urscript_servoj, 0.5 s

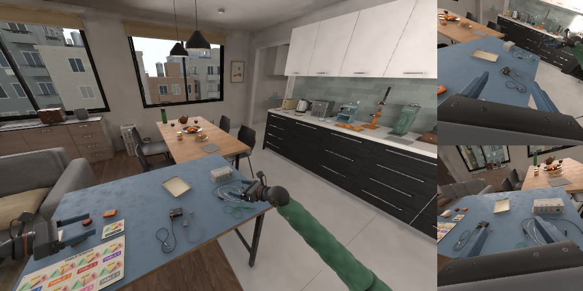R joints -4 40 0 133 -132 46 -2, 658 -289 225, 81 48 -33, 51 -86 0, 100. L joints 0 25 19 127 -94 80 -38, 610 319 257, 49 -81 -31, -85 -53 4, 88. Torso joints 754. Camera 144 -27 744, 85 -27 -45, -30 -95 0
servoj([-0.0758, 0.6986, -0.0032, 2.3150, -2.3082, 0.8059, -0.0277]) # right
rq_move(23) # right
servoj([0.0086, 0.4302, 0.3279, 2.2201, -1.6406, 1.3948, -0.6586]) # left
rq_move(50) # left
set_torso([0.754])

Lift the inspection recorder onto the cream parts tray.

servoj([0.2708, 0.7245, -0.3903, 2.0874, -1.9548, 0.8581, -0.4033]) # right
rq_move(55) # right
servoj([0.0476, 0.3583, 0.1094, 2.2847, -2.0221, 1.3428, -0.4698]) # left
rq_move(115) # left
